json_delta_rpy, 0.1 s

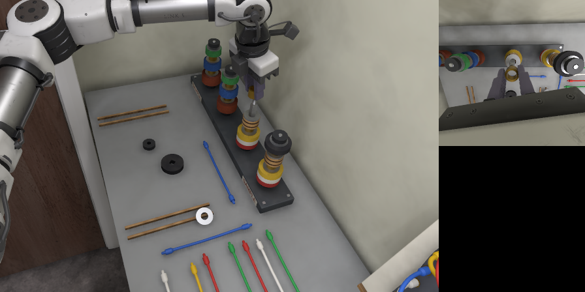R 849 -63 1021, 20 -7 -98, -32 -95 0, 24. Base. Camera 250 -369 1555, 57 36 -74, 61 -79 8

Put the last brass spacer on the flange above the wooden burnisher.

{"arm": {"position": {"x": 2.3, "y": 0.1, "z": -1.8}, "rotation": {"roll": -0.2, "pitch": -0.3, "yaw": 0.0}, "grip": 0.14}}
